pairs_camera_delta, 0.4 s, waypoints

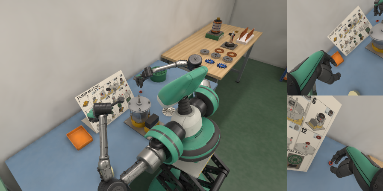R -29 -80 1484, 1 73 69, -51 -58 63, 13, tips 15 33 124, 24 60 126, 6 61 125, -10 40 66, -22 39 60. L -216 141 941, 4 75 66, 63 50 -60, 14, tips 15 -27 124, 15 -68 126, 6 -44 74, -10 -40 66, -21 -40 59. Base. Camera 1056, -3 -75 -66

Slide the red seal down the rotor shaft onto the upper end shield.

R: position x=+8 y=+27 z=+112 rotation rx=+0.2 ry=-2.3 rz=-2.2 grip=+28 thumb thumb_x=+0 thumb_y=-14 thumb_z=+0 index index_x=+0 index_y=+14 index_z=+0 middle middle_x=+0 middle_y=+14 middle_z=+0 ring ring_x=+0 ring_y=+0 ring_z=+0 little little_x=+0 little_y=+0 little_z=+0 | L: position x=+0 y=+0 z=+0 grip=+1 thumb thumb_x=+0 thumb_y=+0 thumb_z=+0 index index_x=+0 index_y=+0 index_z=+0 middle middle_x=+0 middle_y=+0 middle_z=-1 ring ring_x=+0 ring_y=+0 ring_z=+0 little little_x=+0 little_y=+0 little_z=+0 | base forward=+0 left=+0 turn_left=+0.0
